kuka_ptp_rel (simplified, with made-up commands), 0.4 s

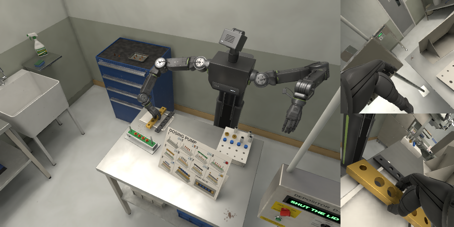R joints 47 79 -75 79 128 -67 -107, 383 -439 927, -1 0 -100, 4 100 0, 34, tips 13 15 105, 21 61 105, 5 62 105, -8 34 48, -18 34 44. L joints 37 117 -17 118 108 -64 20, 391 412 1303, 0 0 -100, -100 0 0, 81, tips 13 10 103, 18 -89 104, 3 -90 105, -11 -90 102, -24 -88 86. Torso joints 838. Base. Camera 1322 306 2197, -58 -38 -72, -50 87 -5

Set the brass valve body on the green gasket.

R: PTP_REL {A1 0.39, A2 1.11, A3 0.43, A4 1.53, A5 -0.21, A6 -0.31, A7 0.95}
R: GRIP(18.8)
R: SET_ring({ring_x -1.0, ring_y 0.9, ring_z -0.7})
R: SET_little({little_x -0.2, little_y 0.9, little_z -1.0})
L: PTP_REL {A1 0.74, A2 0.16, A3 -0.70, A4 0.13, A5 0.16, A6 0.06, A7 -0.24}
